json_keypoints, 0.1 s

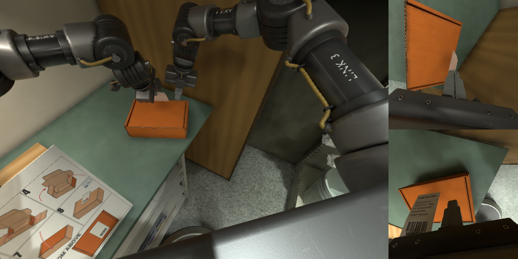R 647 -75 924, 6 20 -98, -26 -94 -21, 0. L 634 14 972, 55 -15 -82, 79 -23 57, 0. Base. Camera 123 -18 1389, 59 -14 -80, -23 -97 0
{"right": {"points": [639.6, -98.8, 1041.0, 649.5, -65.3, 925.7, 644.2, -84.1, 921.5]}, "left": {"points": [568.0, 32.6, 1070.7, 641.5, 11.9, 977.6, 625.6, 16.4, 966.2]}, "base": [0.0, 0.0, 0.000]}

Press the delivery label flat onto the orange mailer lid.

{"right": {"points": [639.5, -98.0, 1041.1, 649.3, -64.5, 925.9, 644.0, -83.3, 921.7]}, "left": {"points": [571.3, 19.4, 1057.8, 645.6, -1.5, 965.3, 629.8, 3.1, 953.8]}}
